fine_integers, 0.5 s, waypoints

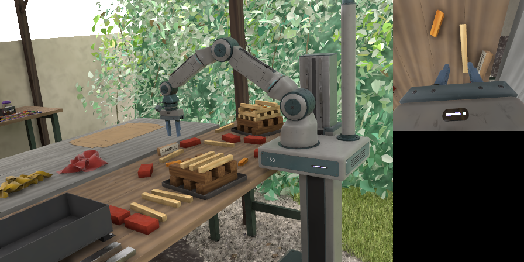R 141 -613 123, -1 0 -100, 10 -99 0, 44. Base. Camera 1495 692 585, -74 -63 -24, -63 77 -9
14052,-61336,12318,-31370,-1634,106,4395,0,0,0

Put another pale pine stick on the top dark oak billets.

12469,-63911,12131,-31370,-1732,101,4395,2,0,-2
